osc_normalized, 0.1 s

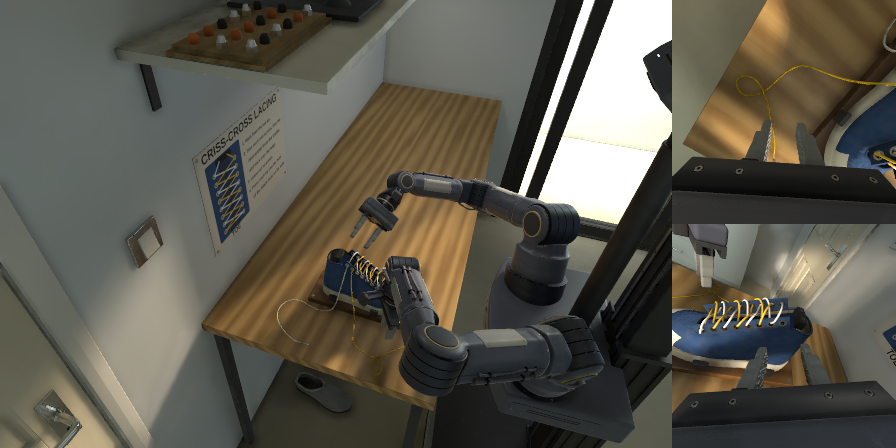R 559 -126 166, 34 84 -41, 83 -6 56, 42. L 427 102 80, 8 1 -100, 45 -89 2, 30. Base. Camera 363 818 1047, 21 -73 -65, -96 -28 0

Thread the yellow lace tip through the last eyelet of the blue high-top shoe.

[0.000, 0.000, 0.000, 0.000, 0.000, 0.000, 0.24, -0.106, -0.033, -0.004, -0.014, 0.025, 0.070, 0.45, 0.000, 0.000, 0.000]
